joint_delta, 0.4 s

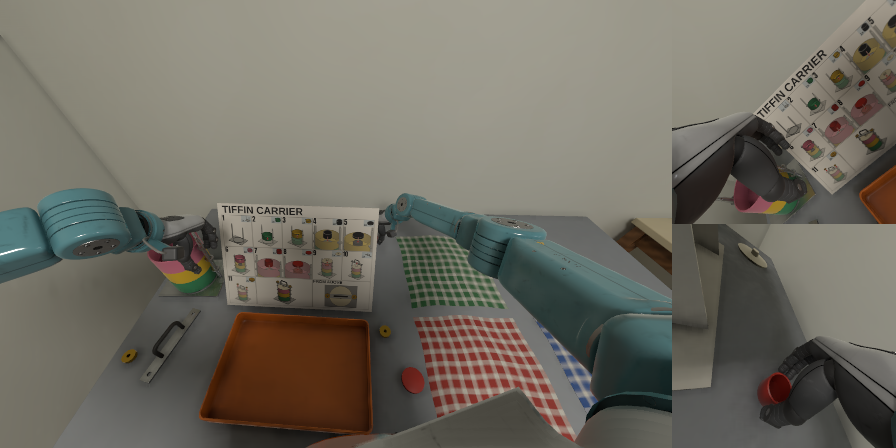R joints 65 29 -78 36 100 -35 -38, 638 -292 30, 0 0 -100, 87 50 0, 52, tips 16 12 125, 21 79 126, 4 79 125. L joints 95 52 -96 117 57 -61 56, 499 178 243, 0 0 -100, -95 31 0, 51, tips 15 -14 124, 21 -79 125, 4 -80 126. Torso joints 351. Base. Head -15 44. Camera 133 -21 631, 69 -19 -70, -26 -97 0

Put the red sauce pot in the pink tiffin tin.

R500500500500500500500487t500505500i500491500m500492500 L500500500500500500500501t500500500m500500500 B500500500
